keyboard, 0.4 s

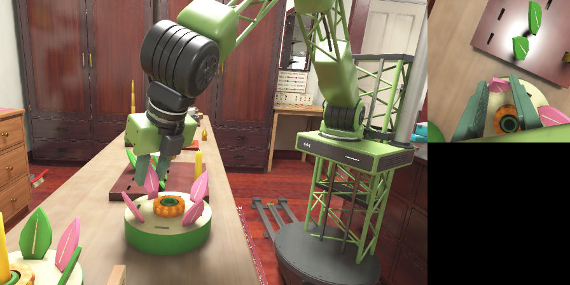R -111 210 487, -25 92 29, 74 -1 68, 33. Base. Camera 1077, 2 25 97, 100 -7 0

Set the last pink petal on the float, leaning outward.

> f3 x1
